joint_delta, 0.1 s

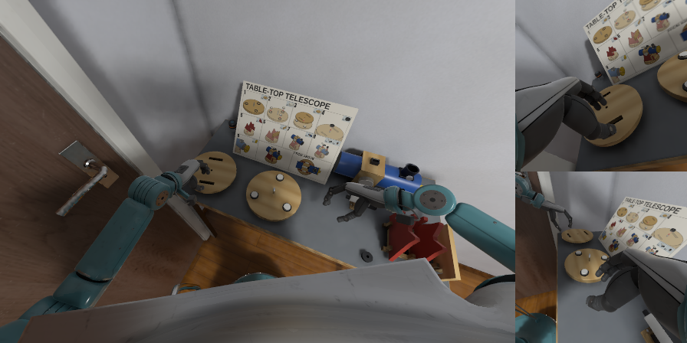R joints -27 57 5 119 89 -42 -7, 310 -264 132, -18 53 -83, 94 34 1, 43, tips 15 18 124, 24 76 125, 6 76 125. L joints 14 24 -27 105 19 -49 20, 493 139 93, 17 -22 -96, -95 24 -22, 42, tips 15 -18 125, 24 -76 126, 6 -76 125. Torso joints 332. Base. Camera 130 -9 654, 55 -7 -83, -13 -99 0

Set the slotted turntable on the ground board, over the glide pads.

R305480626568373544490501t500500500i500500500m500500500 L489499481467448544473501t500500500i500500500m500500500 B500500500
